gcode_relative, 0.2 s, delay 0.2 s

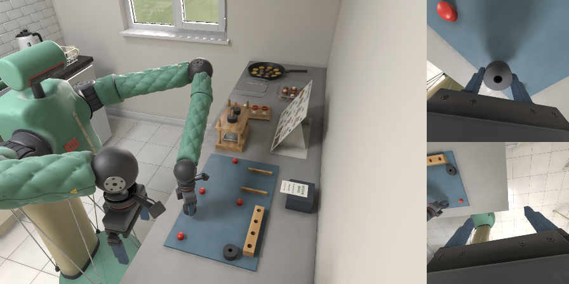R 653 -490 1311, 0 0 -100, 0 -100 0, 110. L 637 -69 927, 0 0 -100, 50 -87 0, 55. Base. Camera 934 -865 1900, -18 78 -60, 98 21 -3

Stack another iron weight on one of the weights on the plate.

T1 G91 G1 X0.4 Y0.3 Z-0.1
T2 G91 G1 X6.9 Y45.1 Z14.5 A0.0 B0.0 C0.0 S45.1
